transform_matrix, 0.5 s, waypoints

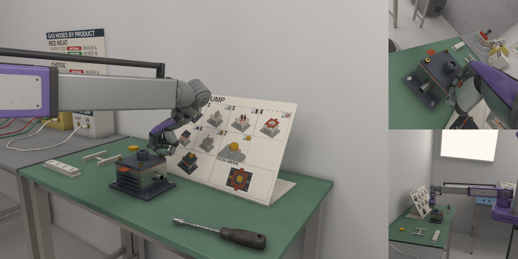R 745 78 915, 0 0 -100, -39 92 0, 0, tips 19 37 104, 19 56 103, 6 35 83, -8 30 75, -18 32 67. Base. Camera 194 -651 1235, 67 70 -25, 72 -69 -1
matrix: -0.922 -0.387 0.000 0.745 -0.387 0.922 -0.001 0.078 0.000 -0.001 -1.000 0.915; gripper: 0.000; thumb: 0.019 0.037 0.104; index: 0.019 0.056 0.103; middle: 0.006 0.035 0.083; ring: -0.008 0.030 0.075; little: -0.018 0.032 0.067
base: 0.000 0.000 0.000

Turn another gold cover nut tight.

matrix: -0.735 0.678 0.009 0.744 0.678 0.735 -0.005 0.074 -0.010 0.002 -1.000 0.912; thumb: 0.018 0.040 0.102; index: 0.020 0.052 0.101; ring: -0.008 0.030 0.074; little: -0.017 0.032 0.067
base: 0.000 0.000 -0.001
